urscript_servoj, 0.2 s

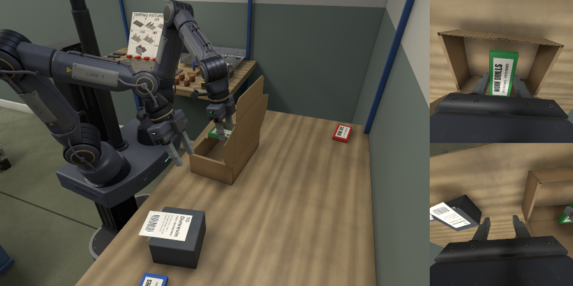R joints -45 3 -18 113 -34 53 40, 419 -140 989, 42 1 -91, -1 100 0, 50. L joints -30 22 -1 99 -25 62 40, 446 75 949, 17 1 -98, -1 100 1, 51. Torso joints 408. Base. Camera 805 -650 1471, -40 72 -57, 88 47 -3
servoj([-0.7777, 0.0548, -0.3118, 1.9808, -0.5943, 0.9297, 0.6966]) # right
rq_move(139) # right
servoj([-0.5245, 0.3845, -0.0215, 1.7233, -0.4418, 1.0895, 0.6989]) # left
rq_move(136) # left
set_torso([0.408])
set_base([0.000, 0.000, 0.0000])

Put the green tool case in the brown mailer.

servoj([-0.5104, 0.4221, -0.0309, 1.7677, -0.4577, 1.0062, 0.7083]) # left
rq_move(156) # left
set_base([0.000, 0.000, -0.0003])
